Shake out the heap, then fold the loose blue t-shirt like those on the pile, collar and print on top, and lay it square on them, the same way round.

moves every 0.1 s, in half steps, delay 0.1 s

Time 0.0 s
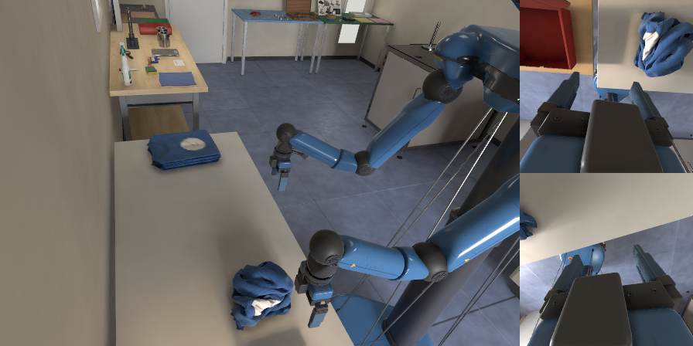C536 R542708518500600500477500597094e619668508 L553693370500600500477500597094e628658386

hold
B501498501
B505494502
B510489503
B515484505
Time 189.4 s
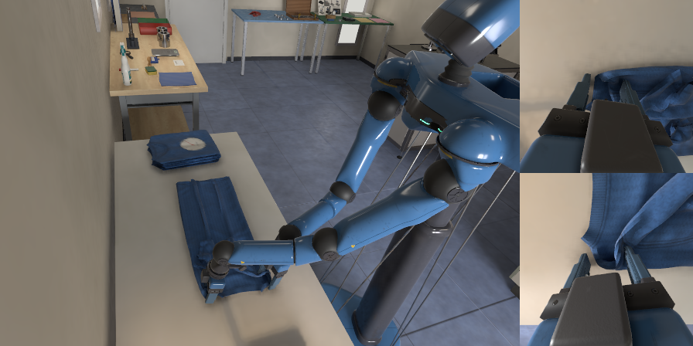C536 R535761437476597491449495586065e604699499 L484761419479598501481495598056e573681415

R499502503500500500460 L499502503500500500460
R499504507500500500460 L498504505500500500460
R497504510500500500460 L497504508500500500460
R496504510 L497504510
R496504510499500498460 L499504507497500499490
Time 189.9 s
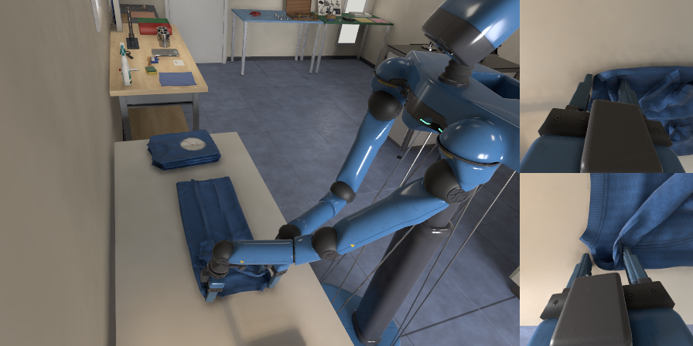C536 R535761438476597492449495586052e605699500 L483761420479598502481494598044e572681415

R497504508499500498490 L498504505497500499490
R498504505499500498490 L499506503499500498491
R499506503499500498493 L501506502500500500490
R501506502500500500493 L501504502500500500466
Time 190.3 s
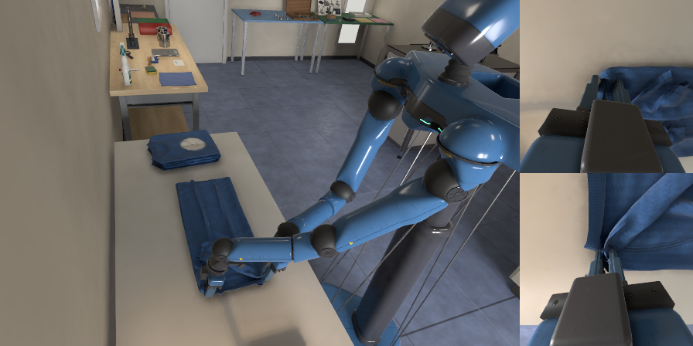C536 R534761440476597491449495586013e605700500 L483761422479598501480495598034e571680416

R501506502500500500493
hold
hold
hold
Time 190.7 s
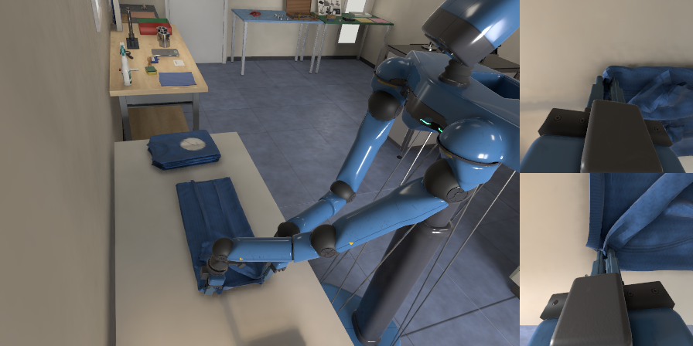C536 R534761440476597491449495586007e605700501 L483761422479598501480495598011e571680416

hold
hold
hold
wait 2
R501500502 L499500498
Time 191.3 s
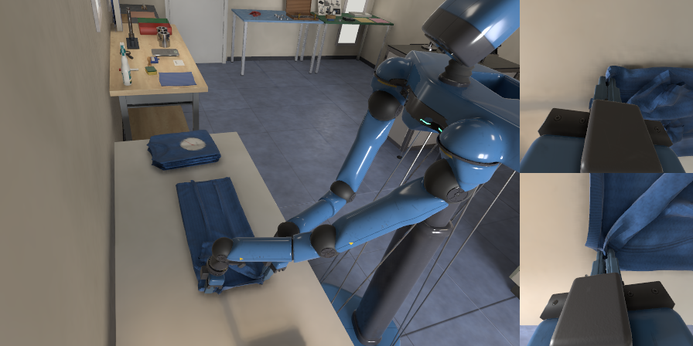C536 R534761440476597491449495586007e605700501 L483761422479598501480495598005e571680416

R501492502502502499500 L500494500503500501500
R501484502 L500484500
R501474502502504499500 L501474502503498501500
R500466506503504501500 L500464504505498502500
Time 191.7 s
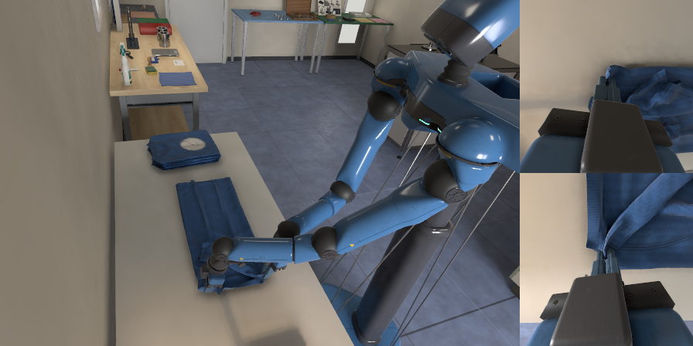C536 R534759440476597492450494586007e605700501 L483759422479598502480493598005e573681416

R499458507501504502500 L500458506506498504500
R500452511501506502500 L500452511506498504500
R500446515501506502500 L500446515506496504500
R498442520499506503500 L499442520506496504500
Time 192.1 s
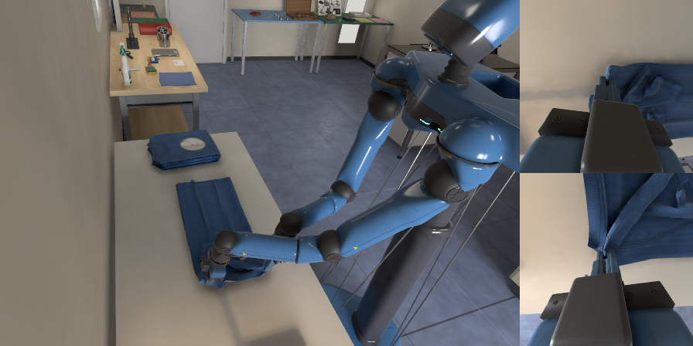C536 R534749442475597494453493588007e605700501 L483749424476597506479489597005e576684416

R497442525497506503500 L496442523506496504500
R498442527497508503500 L494442528506496504500
R496444532495508504500 L497442534506496504500
R495448535495506504500 L497446536506494504500
